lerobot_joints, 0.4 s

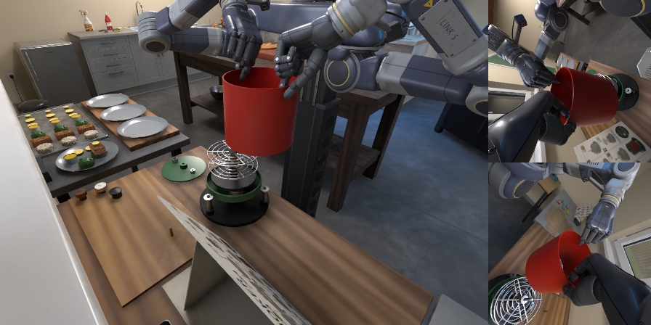R joints 13 104 -51 108 91 -90 15, 327 61 418, 26 -4 -97, 18 98 1, 0, tips 16 42 123, 17 52 125, 7 45 62, -10 42 56, -22 42 51. L joints 85 97 -48 110 137 -85 -69, 354 224 419, 49 -8 -87, 18 98 1, 0, tips 16 -43 122, 17 -54 124, 7 -45 63, -10 -43 56, -22 -42 51. Torso joints 595. Base. Camera 741 526 582, -56 -61 -56, -74 67 0
{"right_j1.pos": 13.3, "right_j2.pos": 104.5, "right_j3.pos": -50.8, "right_j4.pos": 108.0, "right_j5.pos": 91.2, "right_j6.pos": -90.4, "right_j7.pos": 15.3, "right_grip.pos": 0, "right_thumb_x.pos": 15.7, "right_thumb_y.pos": 41.8, "right_thumb_z.pos": 123.5, "right_index_x.pos": 16.7, "right_index_y.pos": 52.3, "right_index_z.pos": 125.2, "right_middle_x.pos": 6.5, "right_middle_y.pos": 45.0, "right_middle_z.pos": 62.3, "right_ring_x.pos": -9.7, "right_ring_y.pos": 42.1, "right_ring_z.pos": 56.3, "right_little_x.pos": -21.9, "right_little_y.pos": 41.9, "right_little_z.pos": 50.8, "left_j1.pos": 84.9, "left_j2.pos": 97.4, "left_j3.pos": -48.0, "left_j4.pos": 109.7, "left_j5.pos": 136.8, "left_j6.pos": -84.6, "left_j7.pos": -68.7, "left_grip.pos": 0, "left_thumb_x.pos": 16.3, "left_thumb_y.pos": -43.4, "left_thumb_z.pos": 121.7, "left_index_x.pos": 17.0, "left_index_y.pos": -54.1, "left_index_z.pos": 123.6, "left_middle_x.pos": 6.6, "left_middle_y.pos": -44.9, "left_middle_z.pos": 62.6, "left_ring_x.pos": -10.4, "left_ring_y.pos": -42.7, "left_ring_z.pos": 55.6, "left_little_x.pos": -22.0, "left_little_y.pos": -41.8, "left_little_z.pos": 50.9, "t1.pos": 595.1, "forward.pos": 0.0, "left.pos": 0.0, "turn_left.pos": 0.0}

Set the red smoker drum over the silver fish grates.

{"right_j1.pos": 29.0, "right_j2.pos": 98.7, "right_j3.pos": -41.5, "right_j4.pos": 116.1, "right_j5.pos": 99.6, "right_j6.pos": -94.6, "right_j7.pos": 8.7, "right_grip.pos": 0, "right_thumb_x.pos": 19.3, "right_thumb_y.pos": 72.4, "right_thumb_z.pos": 106.5, "right_index_x.pos": 23.3, "right_index_y.pos": 20.6, "right_index_z.pos": 105.9, "right_middle_x.pos": 6.5, "right_middle_y.pos": 45.0, "right_middle_z.pos": 62.1, "right_ring_x.pos": -9.8, "right_ring_y.pos": 42.3, "right_ring_z.pos": 56.2, "right_little_x.pos": -21.6, "right_little_y.pos": 41.9, "right_little_z.pos": 50.7, "left_j1.pos": 73.5, "left_j2.pos": 101.8, "left_j3.pos": -48.3, "left_j4.pos": 116.8, "left_j5.pos": 130.6, "left_j6.pos": -73.6, "left_j7.pos": -53.1, "left_grip.pos": 0, "left_thumb_x.pos": 19.9, "left_thumb_y.pos": -68.1, "left_thumb_z.pos": 107.9, "left_index_x.pos": 21.9, "left_index_y.pos": -28.6, "left_index_z.pos": 110.0, "left_middle_x.pos": 6.6, "left_middle_y.pos": -44.9, "left_middle_z.pos": 62.4, "left_ring_x.pos": -10.6, "left_ring_y.pos": -43.0, "left_ring_z.pos": 55.2, "left_little_x.pos": -21.5, "left_little_y.pos": -41.3, "left_little_z.pos": 51.4, "t1.pos": 595.3, "forward.pos": -0.2, "left.pos": 0.0, "turn_left.pos": 0.0}
